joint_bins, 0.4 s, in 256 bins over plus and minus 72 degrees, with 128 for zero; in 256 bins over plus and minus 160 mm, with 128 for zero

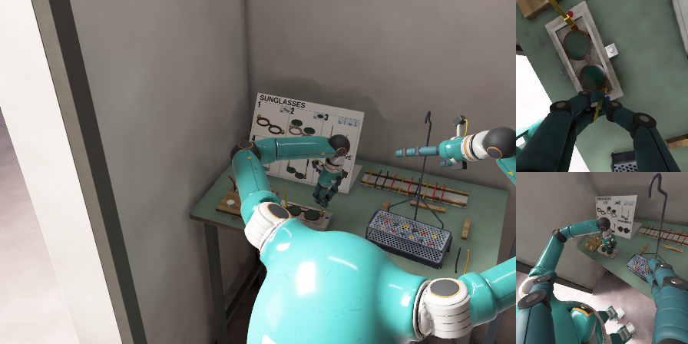R joints 98 59 -17 117 -69 82 -43, 335 -29 483, 23 78 -58, 78 -51 -37, 126, tips 0 -75 146, 12 74 147, -12 74 147. L joints 79 72 -65 99 -92 95 30, 467 329 85, -7 14 -99, 97 -24 -10, 0, tips 0 2 143, 12 -4 145, -12 0 145. Torso joints 470. Base. Camera -856 -442 1312, 64 50 -58, 60 -80 -3

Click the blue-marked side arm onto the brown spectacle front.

128 128 128 128 128 128 128 255 128 128 128 128 128 128 128 128 128 127 127 127 127 127 126 128 0 128 128 128 128 128 128 128 128 128 128 128 128 128
